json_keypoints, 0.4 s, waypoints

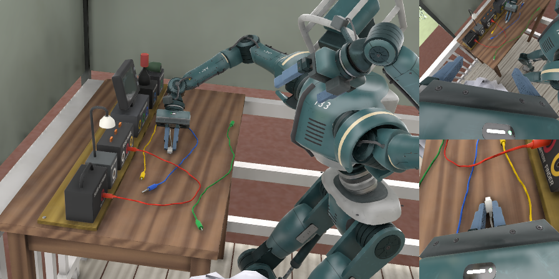R 432 -333 836, 22 68 -70, 95 -31 0, 16. L 307 298 1301, 38 -63 -67, -91 -13 -39, 110. Base. Camera 812 1298 1747, -27 -85 -46, -96 26 7
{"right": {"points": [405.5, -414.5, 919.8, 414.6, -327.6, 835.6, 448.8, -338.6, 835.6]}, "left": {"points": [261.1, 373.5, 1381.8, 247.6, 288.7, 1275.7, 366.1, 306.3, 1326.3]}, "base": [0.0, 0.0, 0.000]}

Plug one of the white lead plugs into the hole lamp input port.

{"right": {"points": [405.7, -414.5, 931.0, 422.5, -330.3, 846.6, 441.6, -336.5, 846.6]}, "left": {"points": [261.4, 373.4, 1381.9, 247.9, 288.7, 1275.8, 366.4, 306.2, 1326.3]}, "base": [0.1, 0.0, 0.000]}
